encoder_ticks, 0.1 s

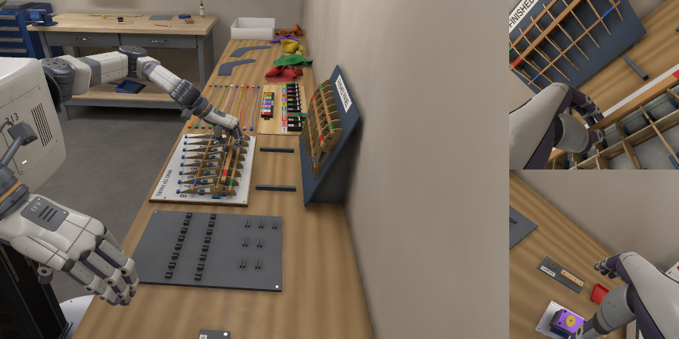R joints 79 88 -50 120 -96 84 -148, 450 -396 263, 0 -1 -100, 100 0 0, 96, tips 15 -12 123, 21 106 124, 4 106 125, -13 107 122, -28 104 102. L joints 68 75 -79 121 40 -55 61, 544 321 68, 18 0 -98, -98 -1 -18, 7, tips 15 -36 125, 24 -59 125, 6 -59 125, -10 -42 56, -22 -41 51. Torso joints 668. Base. Camera 691 -707 646, -6 84 -54, 100 7 1
2947,3045,1480,3419,957,3005,368,96,15,-12,123,21,106,124,4,106,125,-13,107,122,-28,104,102,2826,2903,1154,3423,2508,1419,2741,7,15,-36,125,24,-59,125,6,-59,125,-10,-42,56,-22,-41,51,668,0,0,2048

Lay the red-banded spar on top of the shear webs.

2947,3044,1480,3418,956,3006,367,96,15,-12,123,21,106,124,4,106,125,-13,107,122,-28,104,102,2805,2934,1152,3462,2489,1425,2762,0,17,-51,119,23,-51,123,5,-51,122,-10,-42,56,-21,-41,52,668,0,0,2048
